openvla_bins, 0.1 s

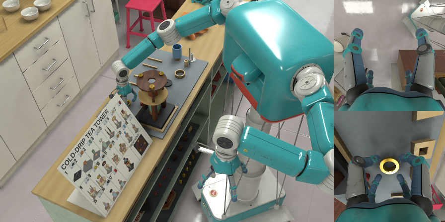R -211 -51 1808, 5 68 73, -17 -72 68, 56, tips 0 -35 123, 35 0 123, 0 35 123, -35 0 123. L 167 200 1040, 5 68 73, -34 -68 65, 126, tips 0 73 123, 73 0 123, 0 -73 123, -73 0 123. Base. Camera 2118, -5 -68 -73

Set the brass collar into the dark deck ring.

128 130 130 128 128 128 115 128 128 128 128 128 128 128 128 128 128 128 128 128 128 128 128 128 128 255 128 128 128 128 128 128 128 128 128 128 128 128 128 128 128
